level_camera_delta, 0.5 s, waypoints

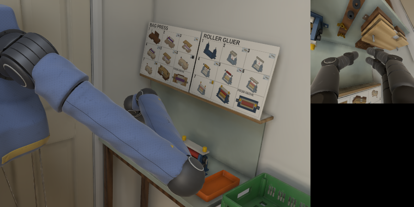R -22 656 1455, 18 67 72, -94 -8 32, 21, tips 0 -22 176, 15 21 178, -15 21 178. Base. Camera 837, 2 35 94, 100 -5 0

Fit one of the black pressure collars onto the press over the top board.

R503523473431483510501t500500500i500500500m500500500 B500500500
